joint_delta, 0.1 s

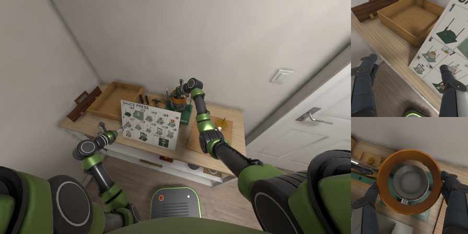R joints -7 37 71 40 -77 83, 788 -66 191, 54 5 -84, 7 -100 -1, 123, tips 0 -72 146, 12 68 147, -12 67 147. L joints 35 -12 131 50 -85 69, 490 371 191, 70 25 -67, 34 -94 0, 126, tips 0 75 145, 12 -74 147, -12 -74 147. Torso joints 659. Base. Head -3 54. Camera 108 -3 835, 59 -3 -81, -5 -100 0

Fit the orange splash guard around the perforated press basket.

R501489474508529474485t500513504i500486503m500489502 B500500500
